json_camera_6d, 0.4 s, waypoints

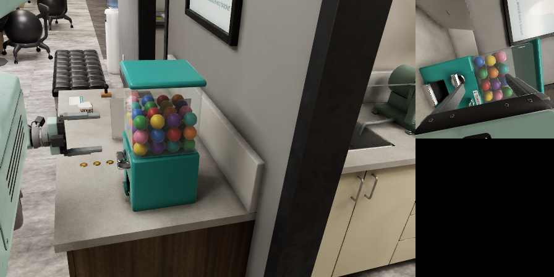R -357 -19 1203, 94 -8 32, 8 -88 -47, 110. Base. Camera 810, 8 -88 -47
{"arm": {"position": [-0.357, -0.019, 1.203], "rotation": [-0.320, -0.468, 0.824, 0.081, -0.880, -0.468], "gripper": 0.110}, "base": [0.000, 0.000, 0.000]}

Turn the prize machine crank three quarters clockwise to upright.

{"arm": {"position": [-0.365, 0.069, 1.250], "rotation": [-0.320, -0.468, 0.824, 0.081, -0.880, -0.468], "gripper": 0.110}, "base": [0.000, 0.000, 0.000]}
